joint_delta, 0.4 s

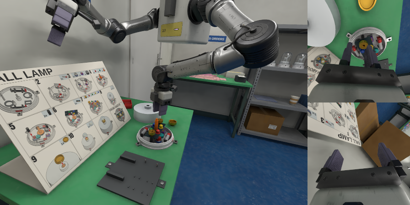R joints 67 -12 -49 55 49 -69 41, 661 186 402, 35 55 -76, -24 83 50, 94. L joints 39 60 -87 122 45 -71 75, 300 269 102, 0 0 -100, -9 100 0, 34. Torso joints 560. Base. Camera 655 778 380, -50 -79 -36, -86 51 7

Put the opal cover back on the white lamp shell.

L460388529509452402750521 B500500500
